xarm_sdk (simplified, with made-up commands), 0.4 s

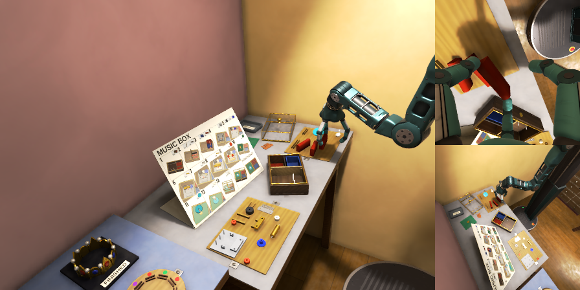R 445 -97 90, 1 -1 -100, -69 73 -1, 87, tips 0 -56 153, 40 23 152, -47 27 153. Base. Camera -16 1024 734, 63 -61 -48, -73 -67 -10
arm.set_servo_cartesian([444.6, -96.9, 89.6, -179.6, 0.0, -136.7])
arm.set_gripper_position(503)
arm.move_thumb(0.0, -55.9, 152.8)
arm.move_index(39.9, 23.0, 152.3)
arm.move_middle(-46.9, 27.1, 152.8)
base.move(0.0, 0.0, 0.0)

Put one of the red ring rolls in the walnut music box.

arm.set_servo_cartesian([491.7, -17.6, 89.9, -179.6, 0.0, -128.1])
arm.set_gripper_position(419)
arm.move_thumb(0.0, -51.7, 152.8)
arm.move_index(40.5, 23.3, 152.2)
arm.move_middle(-42.0, 24.1, 152.8)
